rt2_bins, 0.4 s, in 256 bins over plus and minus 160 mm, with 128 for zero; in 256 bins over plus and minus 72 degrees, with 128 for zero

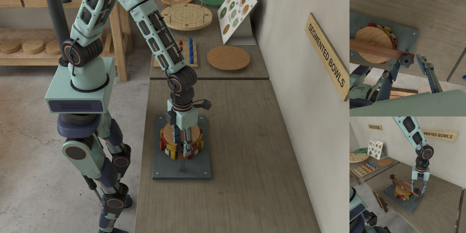R 385 -259 169, 1 0 -100, 48 -87 1, 58. Base. Camera 367 -1033 1042, -1 72 -69, 100 0 0

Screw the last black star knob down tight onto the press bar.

0 128 128 128 128 128 144 198 128 128 128
